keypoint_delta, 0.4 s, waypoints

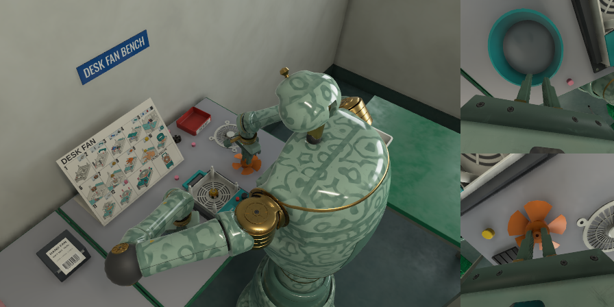R 65 1176 984, 0 100 0, -59 0 81, 17. L -155 1143 617, 0 100 0, 100 0 9, 22. Base. Camera 1231, 0 76 65, 100 0 0

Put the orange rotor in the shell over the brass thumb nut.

R415420407500499511502499493 L500500500 B500500500
